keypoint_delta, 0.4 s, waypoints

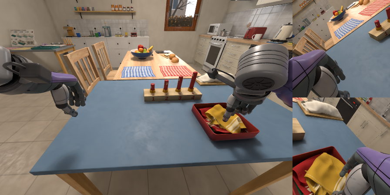R 303 263 263, 0 100 0, 85 0 53, 22, tips 15 21 124, 15 72 125, 7 44 74, -10 40 66. L -205 195 229, -1 100 9, 6 9 -99, 25, tips 15 -27 124, 21 -67 125, 4 -67 125, -12 -67 122. Base. Camera 338, 0 57 82, 100 0 0

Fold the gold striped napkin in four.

R504501497496500507502500495t501500500i500500500m500500500r500500500 L501500500499501495498500504t500500501i500499500m500500500r500500500 B501500500
